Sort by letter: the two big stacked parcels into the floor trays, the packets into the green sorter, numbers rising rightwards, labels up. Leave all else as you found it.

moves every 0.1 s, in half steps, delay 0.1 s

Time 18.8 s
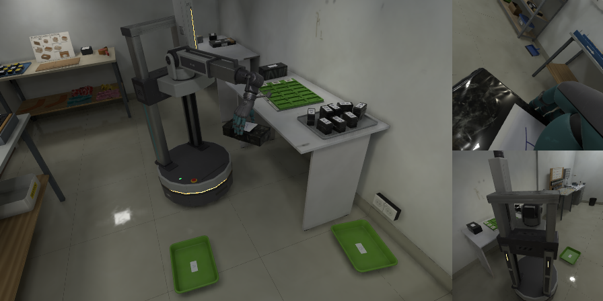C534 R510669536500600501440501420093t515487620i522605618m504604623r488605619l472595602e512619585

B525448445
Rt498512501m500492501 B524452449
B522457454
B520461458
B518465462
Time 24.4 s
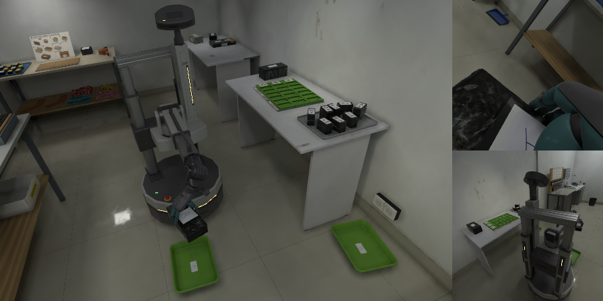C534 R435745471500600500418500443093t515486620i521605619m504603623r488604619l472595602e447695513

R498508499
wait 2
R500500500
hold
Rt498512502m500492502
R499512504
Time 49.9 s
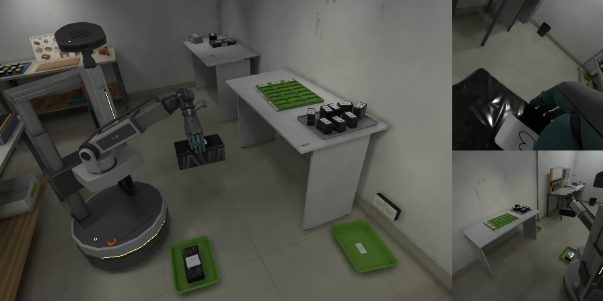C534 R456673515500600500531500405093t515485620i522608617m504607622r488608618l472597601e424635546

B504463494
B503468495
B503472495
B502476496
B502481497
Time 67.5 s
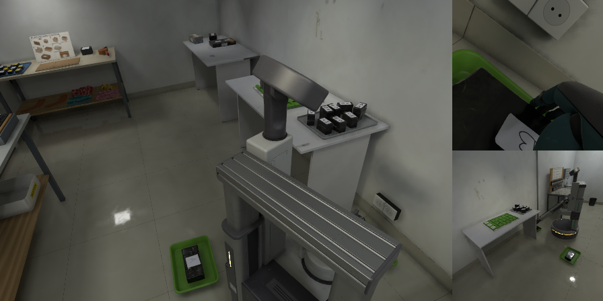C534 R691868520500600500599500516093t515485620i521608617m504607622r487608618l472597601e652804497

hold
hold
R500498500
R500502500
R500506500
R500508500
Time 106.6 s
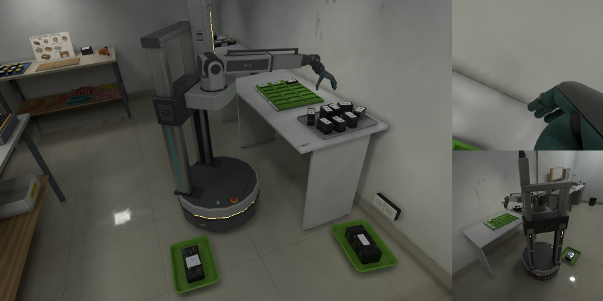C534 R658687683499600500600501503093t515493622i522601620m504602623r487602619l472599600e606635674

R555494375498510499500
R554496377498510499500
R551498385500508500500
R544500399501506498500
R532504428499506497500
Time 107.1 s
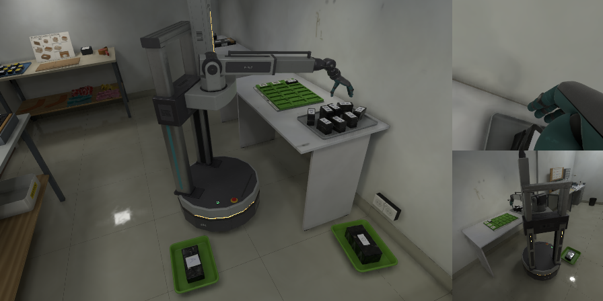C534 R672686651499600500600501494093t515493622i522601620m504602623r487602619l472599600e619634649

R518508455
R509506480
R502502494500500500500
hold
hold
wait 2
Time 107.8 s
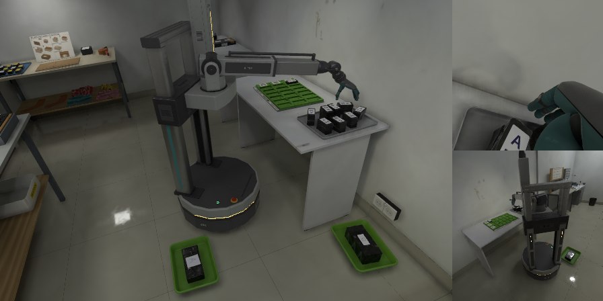C534 R676687643500600500600500492093t515493622i522601620m504602623r487602619l472599600e623635640

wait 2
Rt500497500i500502499m500503500r500500501l500502499
Rt500495499i500504498m500505499r500503500l500504498
Rt500496499r500504499
Rr500504499
R498506499
R497524497
R497538497
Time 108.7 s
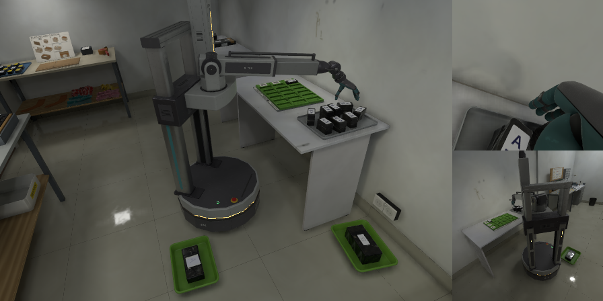C534 R676688643500600500600500492093t515489621i522605618m504607622r487607619l472603597e623636640

R497542497
R499534497
R501518498
hold
hold
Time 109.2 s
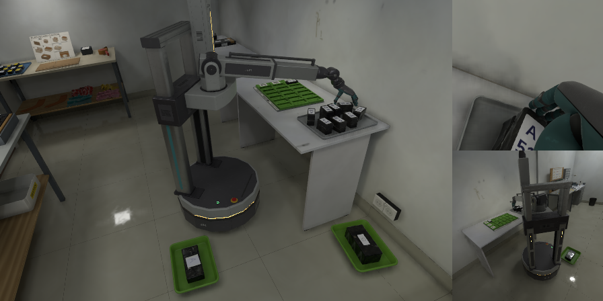C534 R675696643500600500600500492093t515489621i522605618m504607622r487607619l472603597e623643640

Ri500498500m500498500r500499500l500498501
Rt500503501i500495502m500495501r500496501l500496502
Rt500507501i500492503m500492501r500492501l500494503
Rt500510501i500492503l500494503
Rt500507500i500493502m500496500r500495500
Rt500499500i500501500m500496500r500496500
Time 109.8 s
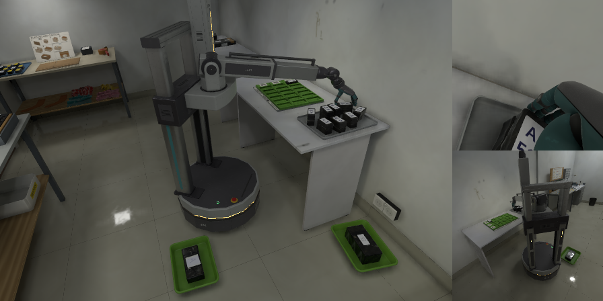C534 R675696643500600500600500492090t515494622i522598621m504600623r487600620l472597600e623643640

Rr500496500
Rt500502500i499499500m500501500r500496500
Rt500509501i499496501m500501500l500498501
Rt500513501i500494501m500499500r500499500
Rt500515501i500493502m500497500r500497500
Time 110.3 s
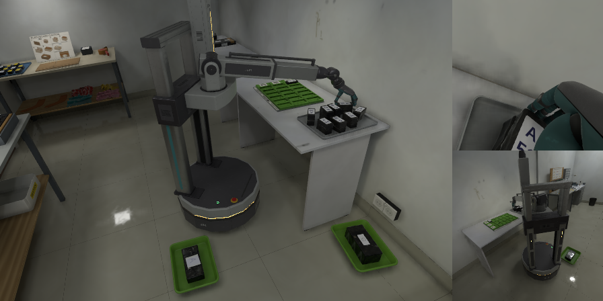C534 R675696643500600500600500492088t516495622i521598621m504598623r487596619l472594602e623643640

R497490501
R496478505t499513501
R484478520500498500500r501495501
R469484540500494500500m500498500
R454490564500488500500
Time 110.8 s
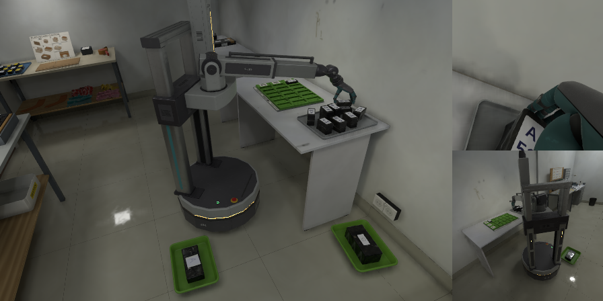C534 R673693646500600500600500494087t516496622i521598621m504597623r487596619l472593602e621640642

R440494585502482501500
R433498595502480501500
R431498599502478501500
R431500601502476501500
R429502598500478500500
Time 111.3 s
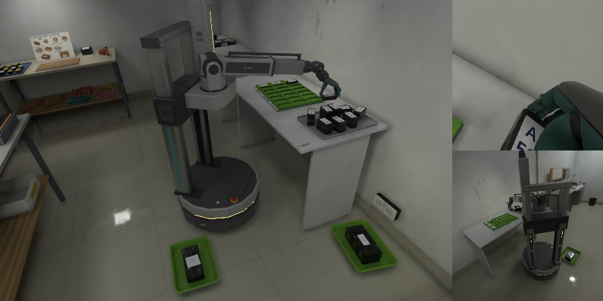C534 R656692671500600500599500511087t516496622i521598621m504597623r488596619l472593602e606639657

R433506593502480501500
R441510583501482503500
R457516561501488503500
R474520537502494501500
R490514518
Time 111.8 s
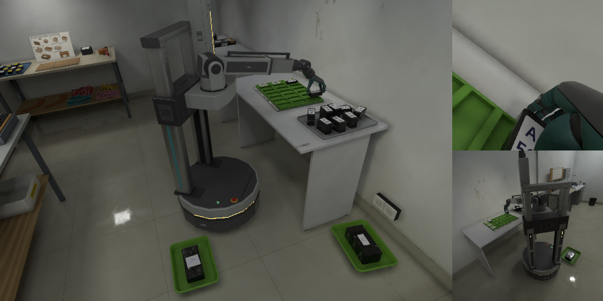C534 R641695692500600500597500526087t516496622i521598621m504597623r488596619l472593602e593641673

R497506503
Rr500497501
hold
R501500498
hold
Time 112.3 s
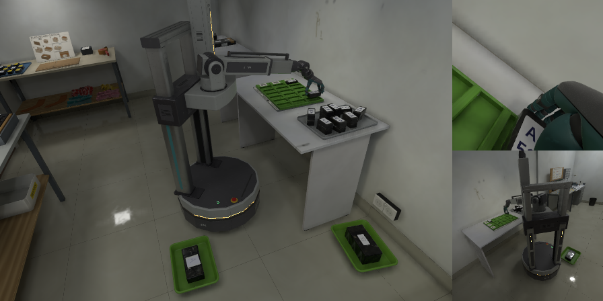C534 R640696694500600500596500526087t515496622i521598621m504597623r487596620l472593602e591642675

R503500499
R504504499
R504508499
R504510499
R503510499
R503510499
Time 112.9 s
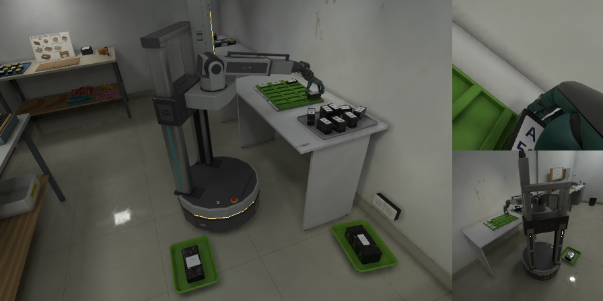C534 R641698694500600500596500526087t515496622i521598621m504597623r487596620l472593602e592644675

R501510498
R501510498
R501510498
R501510498
R499512497
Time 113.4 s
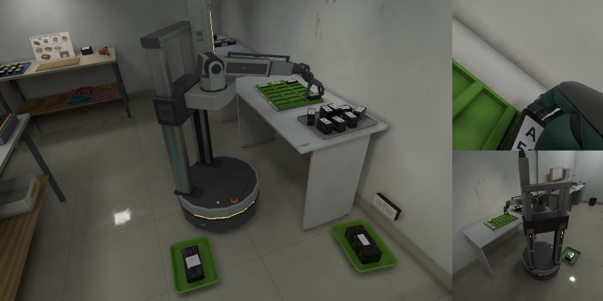C534 R641701694500600500596500526087t515496622i521598621m504597623r487596620l472593602e592646675

R499512497
R501510498
R503508499
R501510498
R501512498
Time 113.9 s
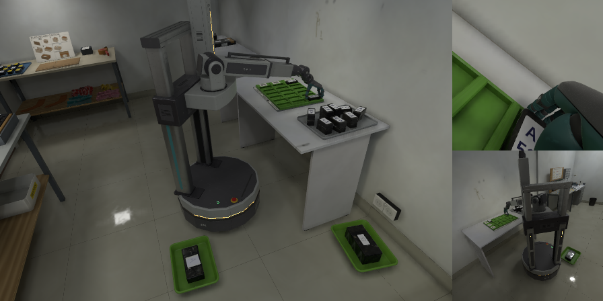C534 R641704694500600500596500526086t515496622i521598621m504597623r487596620l472593602e592649675

R501500498t500513501i500494501r500498500
R501498498
hold
hold
hold
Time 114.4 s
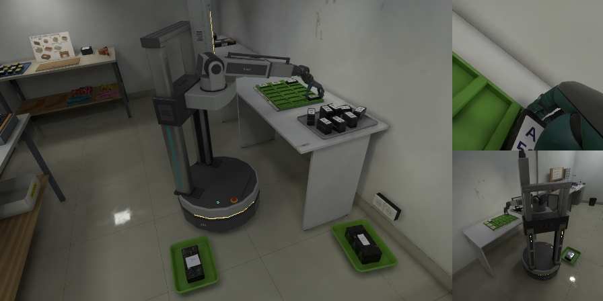C534 R641704694500600500596500526087t515496622i521598621m504597623r487597619l472593602e592649675

hold
Rt500510501i500496501m500499500
Rt500503500i500499500r500499500
Rt500499500i500501500m500501500r500501500
Rl500501499
Rt500499500m500501500r500501500l500502499
Rt500499500i500501500m500502500r500501500
Rt500498500i500502499m500503500r500502500l500502499
Rt500498500m500503500
R501498498m500503500l500499500
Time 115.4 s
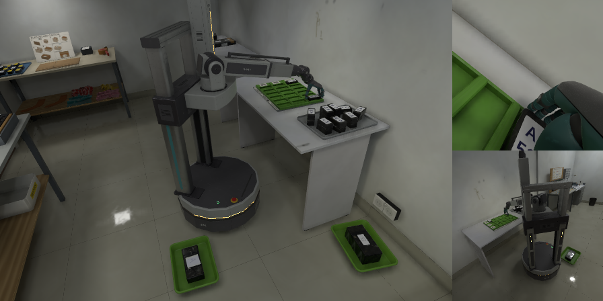C534 R641704694500600500596500526090t515494622i521600620m504599623r487599619l472595601e592649675

R499486496t500497500l500498501
R502472488m500501500l500497502
R508468471500508500500t500501500m500501500r500503500l500501500
R513470452500520500500l501503499
R514472435500534500500l500505497
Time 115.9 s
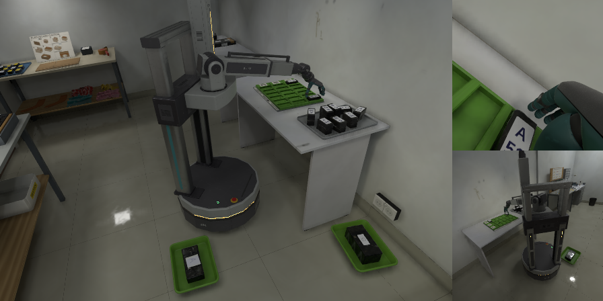C534 R642699690500600500598500522093t516492622i521601620m504602623r487602619l472594602e593644672

R518474426500546500500l500504498
R518478424500552500500
R518480426498554499500
R516480429497554501500
R516482431497554501500
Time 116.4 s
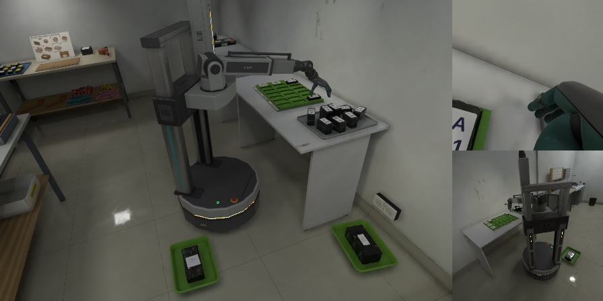C534 R646693673500600501599500483093t516493622i521601620m504602623r487603619l472599600e594639667

R516484431498554499500
R518484432498554499500
R518484430497554501500
R516484429497554501500
R517484428498554499500
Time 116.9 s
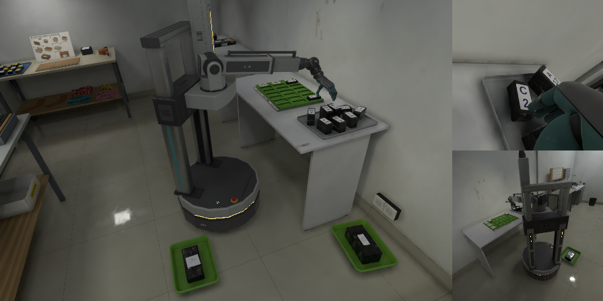C534 R650688655500600501578500438093t516493622i521601620m504602623r487603619l472599600e602636663

R518486424498554499500
R518486424499550502500
R516488429499544502500
R514496443497530501500
R510504461498514499500
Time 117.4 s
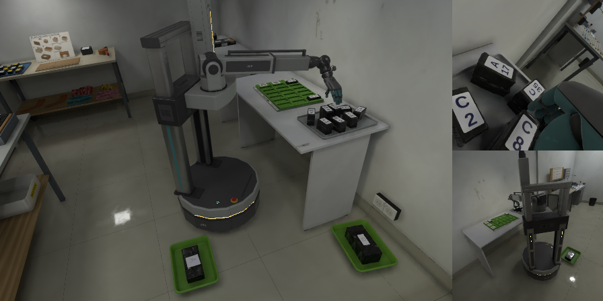C534 R654684635500600501541501409093t516493622i521601620m504602623r487603619l472599600e615632655

R505506479
hold
R501500498500500500500
hold
Rt499498500i500502500m500502500r500502500l500502499
Rt499495499i500504498m500505499r500504499l500504498
hold
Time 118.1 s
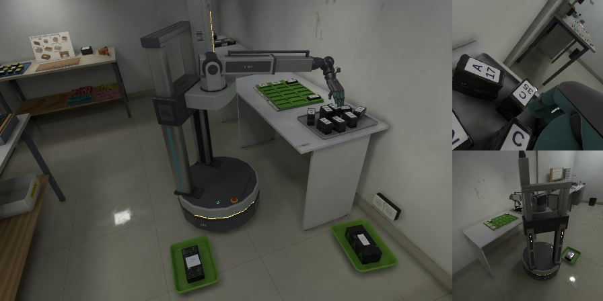C534 R655685630500600500535500406093t515493622i521601620m504602623r487603619l472600599e617633652

Rt500497499
R501502498
R499520497500502500500
R499538497
R499542497
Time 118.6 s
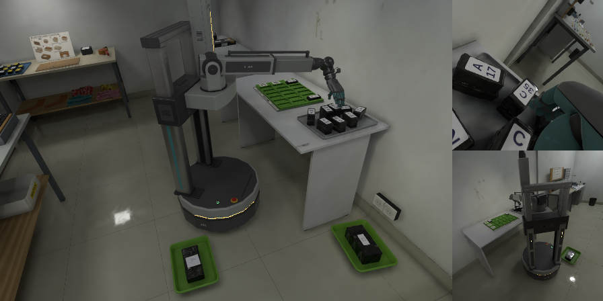C534 R655687630500600500535500406093t515488621i521605618m504607622r487607618l472603598e618635652

R499536497
R501520498
R500508500
hold
hold
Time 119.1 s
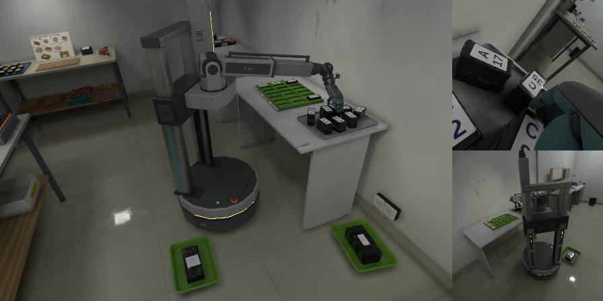C534 R655694630500600500535500406093t515488621i521605618m504607622r487607618l472603598e618641652

Rt500501501i500497501m500498501l500498501
Rt500505501i500494502m500495501r500497501l500496503
Rt500508501i500491503m500491501r500494501l500493504
Rt500511500i500491502m500489500r500492501l500493503
Rt500505500m500495500r500494500l500498501
Rt500499500i500502499m500496500r500495500l500498501
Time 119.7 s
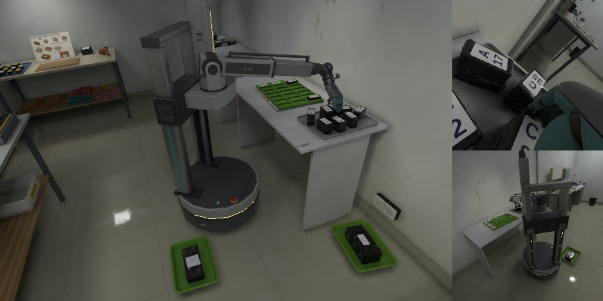C534 R655694630500600500535500406087t515495622i521598621m504597623r487600619l472595602e618641652

Rt500504501i500499500m500500501r500495500
Rt500510501i500497501m500498500
R501496498t500515501i500495502
R497486503m500497500
R492476512r501496501
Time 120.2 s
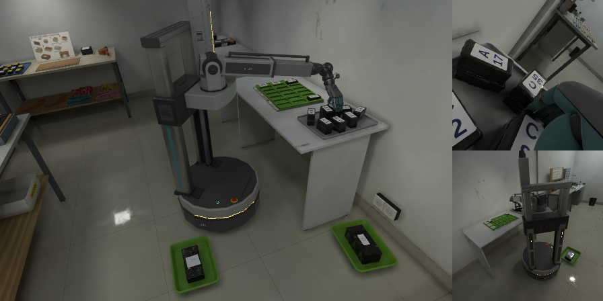C534 R655694630500600500535500406087t515496622i521598621m504598623r487597619l472594602e618641652

R478478537501492503500t499512501i499494501
R465486564501484503500
R450492588500474500500r500497501
R441496606501466498500
R435498613502462501500
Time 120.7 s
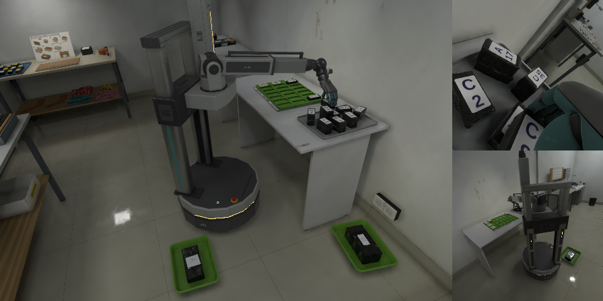C534 R648690644499600500545500411086t515496622i521598620m504598623r487597619l472594602e608637662

R434498615502460501500
R432500614502458501500r501498500
R428500613502456501500
R425500609502454501500
R424500607502454501500
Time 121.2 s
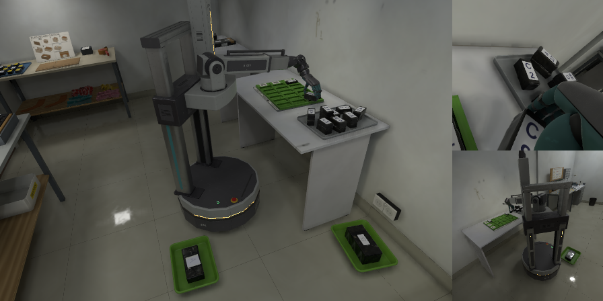C534 R629690675500600499575500434086t515496622i521598620m504598623r487597619l472594602e584637681

R420500607504454501500
R417500604504452501500
R413500601502452501500
R412500598501454503500
R410500598501456503500
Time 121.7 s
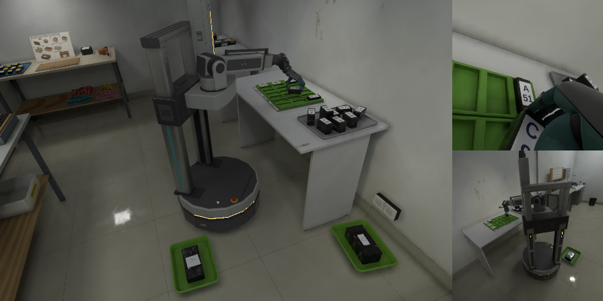C534 R607690704500600500596500472086t515496622i521598620m504598623r487598619l472594602e560636694

R408500597504456501500
R407500594504458501500
R406500592501460503500t499512501i501495501r500497501
R412504588501466503500
R424510577504472501500
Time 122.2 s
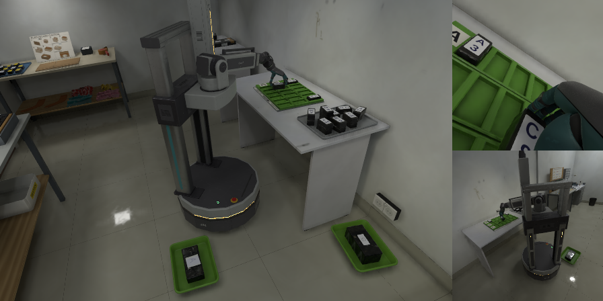C534 R582690731500600499599500511086t515496622i521598620m504598623r487598619l472594602e539636706

R450522552504480501500
R474530527501490503500
R490520509
hold
hold
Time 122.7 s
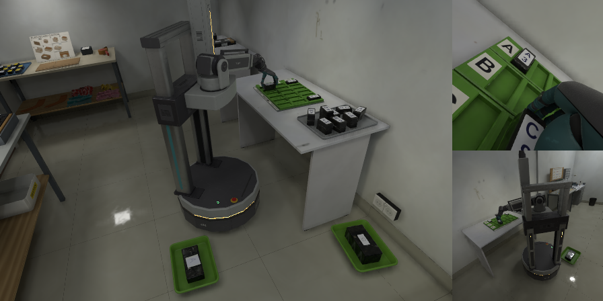C534 R570695743499600500597501526086t515496622i522598620m504598623r487598620l472594602e530640712

hold
hold
hold
R503498497
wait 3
R501502498
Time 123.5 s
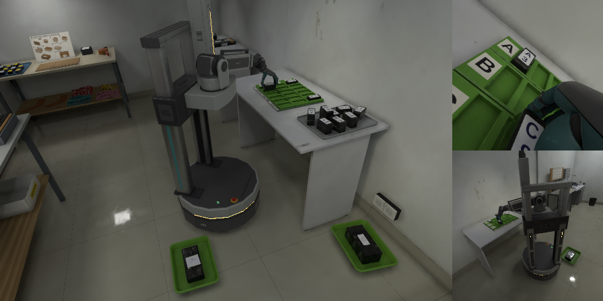C534 R570695743499600500597501526086t515496622i522598620m504598623r487598620l472594602e531640712

R501506498500498500500
R499508497
R499510497
R499510497
R501510498i499495501r501498500
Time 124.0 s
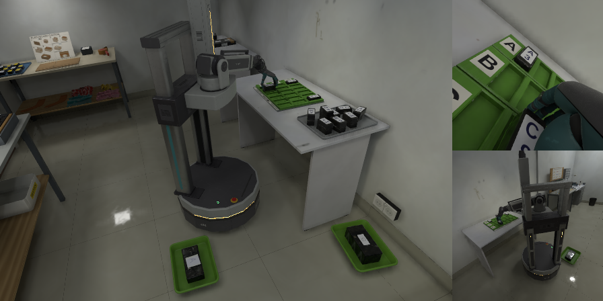C534 R570698743499600500596501527086t515496622i522598620m504598623r487598620l472594602e531642712

R501510498
R501510498
R501510498
R501510498
R501508498
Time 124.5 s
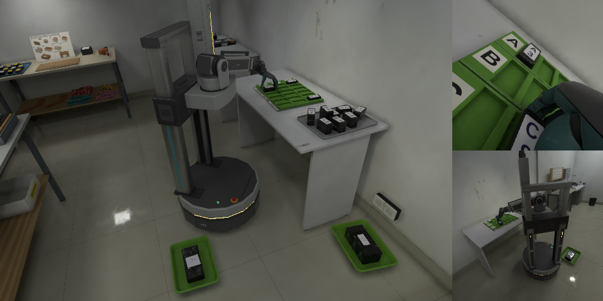C534 R570701743499600500596501527086t515496622i521598620m504598623r487598619l472594602e531644712

R501508498
R501510496
R501512496
R501498498
hold
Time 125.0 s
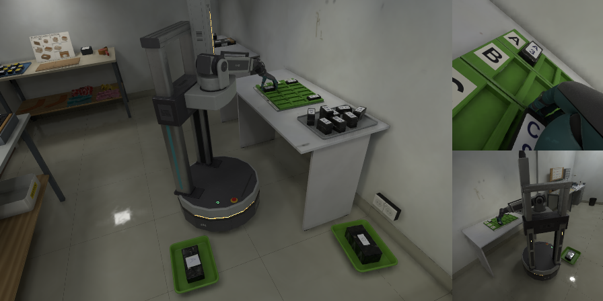C534 R570703743499600500596501527087t515496622i521599620m504598623r488598619l472594602e531646712

Rt500512501i500495502r499497501
hold
hold
hold
Rt500508501i500496501m500498500r500499500
Rt500502500i500499500m500499500r501500500
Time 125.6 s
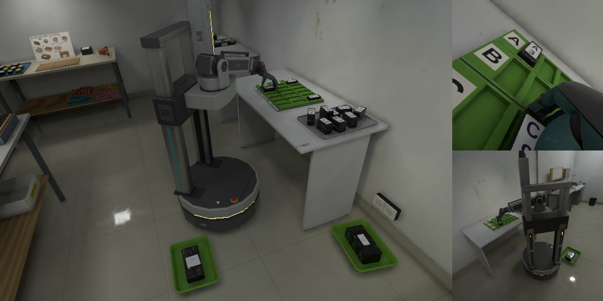C534 R570702743499600500596501527087t515496622i521599620m504598623r487597620l472594602e530646712

Rt500499500i500501500m500501500r500501500
Rr500501500l500501500
Rt500499500i500501500m500502500r500501500l500501499
Rt500499500i500501499r500502500l500502499
R503494497m500502500
R503480497m500501500
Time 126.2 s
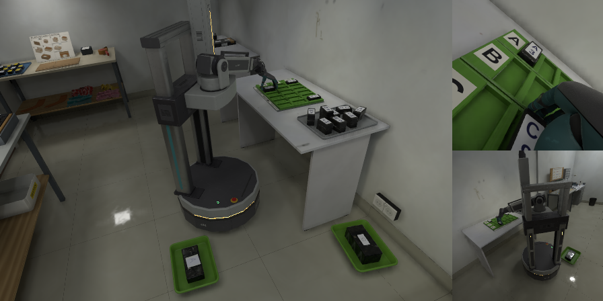C534 R570702743499600500596501527091t515494622i521601620m504600623r487600619l471596602e530646712

R506464494
R519454481500496500500
R539454463500492500500m500501500r500502500l500502499
R565458442502486501500m500502500l500503498
R584468426502480501500
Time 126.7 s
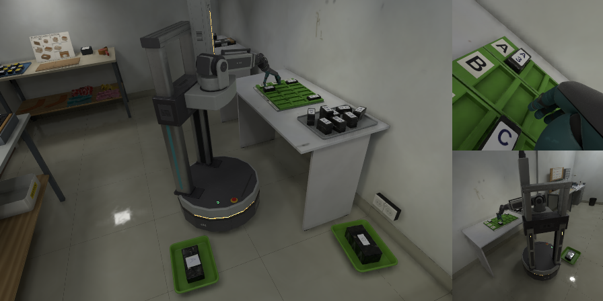C534 R576692738499600500595501531092t515494622i521601620m504601623r487602619l471597601e534638708

R593478418501476498500
R594488414501474498500
R593492410500474500500t500499500
R589492404498472499500
R582494400499470497500
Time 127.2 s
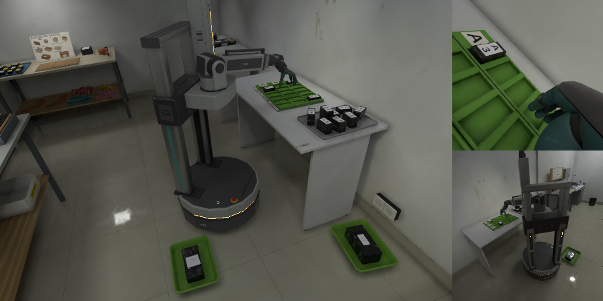C534 R600688715498600501585501552093t515493622i521601620m504602623r487603619l471599600e556634687

R573494396501470498500
R565494389501470498500
R554494383500470500500
R543494379498470499500
R531494377498470499500
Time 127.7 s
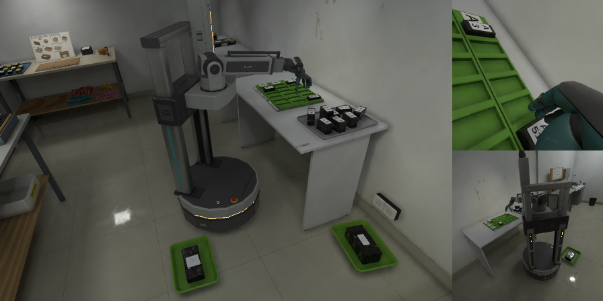C534 R617686686499600501568500574093t515493622i521601620m504602623r487603619l471599600e576633660

R517494373500470500500
R505494372500472500500
R495494371498472499500
R488496373498472499500
R486498372500474500500
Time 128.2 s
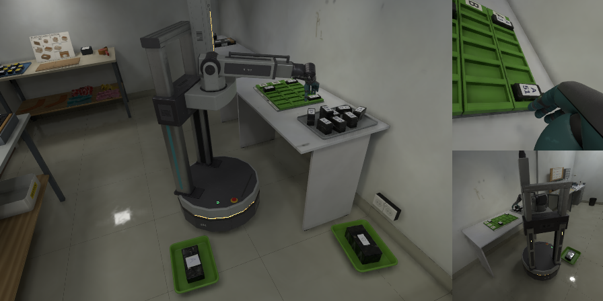C534 R619685651500600501545499589093t515493622i521601620m504602623r487603619l471599600e585632629

R485498376499476502500
R486500385497480501500
R488504402497484501500
R492510432497490501500
R495512460
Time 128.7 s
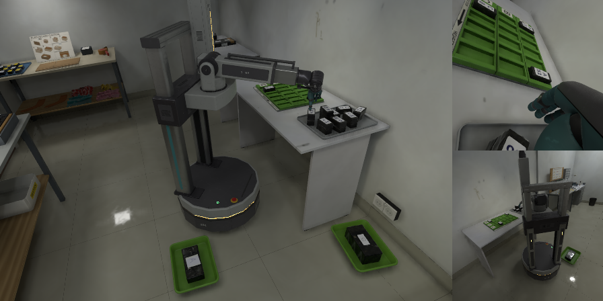C534 R616684622501600501528498596093t515493622i521601620m504602623r487603619l471599600e587632602

R498508482497498503500
hold
hold
R500500500500500500500
Rt500497500i500502499m500503500r501503500l500502499
Rt500496499i500504498m500505499r501505499l500504497
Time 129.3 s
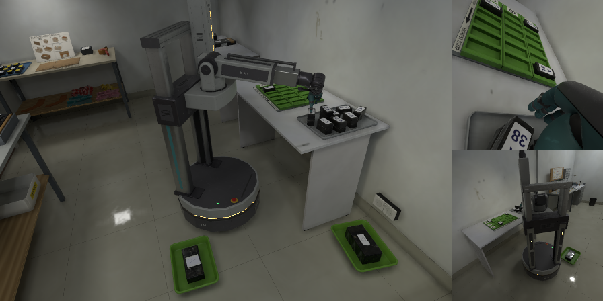C534 R615686619500600500526500596093t515493622i521601620m504602623r487603619l471599600e588633598

Rt500496499
Ri500502499r500502499
R501506498
R502524501
R503538503
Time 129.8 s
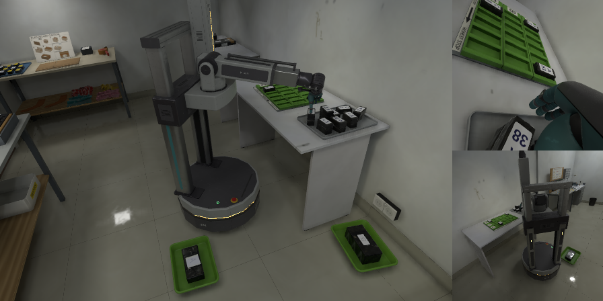C534 R615688619500600500526500596093t515488621i521605618m504607622r488607618l471603597e588635598

R503538503
R502532501
R501516498
hold
hold
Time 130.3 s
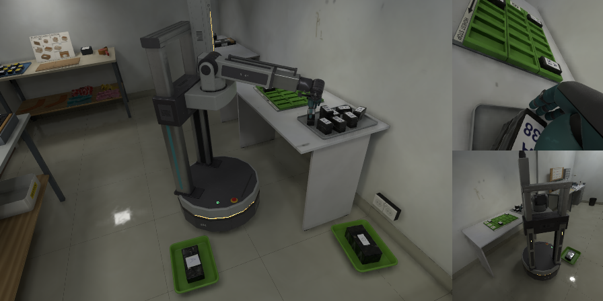C534 R615695619500600500526500596093t515488621i521605618m504607622r488607618l471603597e589641599

hold
Rt500502501i500498501m500497501r500498501l500498501
Rt500506501i500495502m500493501r500495501l500496503
Rt500509501i500492503m500490501r500491501l500494504
Rt500510500i500491503m500495500r500494500l501493504
Rt500505500m500496500r500495500
Rt500499500i500502499m500496500r500495500
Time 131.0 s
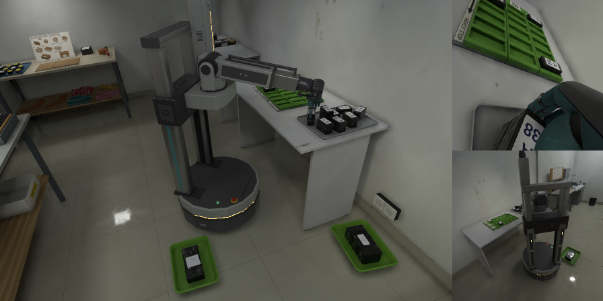C534 R615694619500600500526500596088t515495622i521599620m504599623r488599619l472597601e589641599

Rt500504501i500498501m500499500l500498501
Rt500510501i500496501r500499500
Rt500517501i500493502m500499500r500499500
Rt500516501
R502496501t500514501m500497500
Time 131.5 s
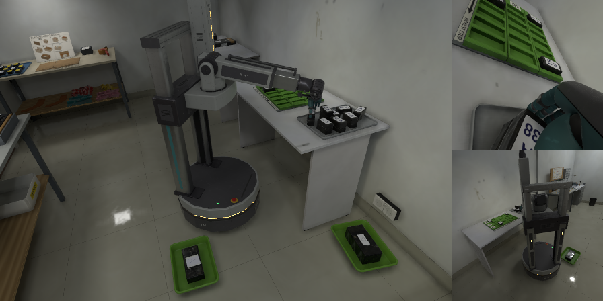C534 R615695619500600500526500596087t515497622i521599620m504598623r488598619l472593603e589641599

R502486505t499513501r500497501
R505478517500502500500
R511482542500508500500
R515490571500518500500
R521494597500528500500
